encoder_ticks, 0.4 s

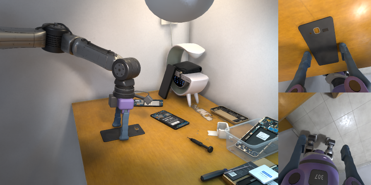R joints 99 6 -84 86 -82 97 -99, 443 37 226, 0 0 -100, 0 -100 0, 100. L joints 59 78 -74 88 92 -81 -127, 413 526 16, -11 -11 -99, 71 -71 0, 81. Torso joints 155. Camera 786 -67 407, -42 84 -35, 90 44 -3
3170,2114,1087,3029,1117,3150,926,100,2721,2937,1207,3045,3091,1127,601,81,155

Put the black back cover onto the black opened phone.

3170,2113,1087,3028,1118,3150,925,100,2721,2935,1207,3041,3093,1126,599,71,155
